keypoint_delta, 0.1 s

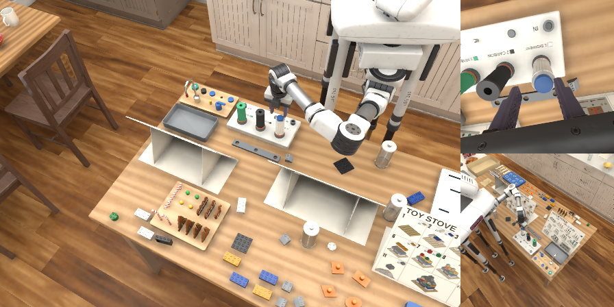R 110 1231 1039, 1 100 1, 91 0 -42, 48. Base. Camera 2249, -6 82 56, 100 8 0

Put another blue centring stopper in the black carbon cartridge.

R461487529498499501506499521 B500500500
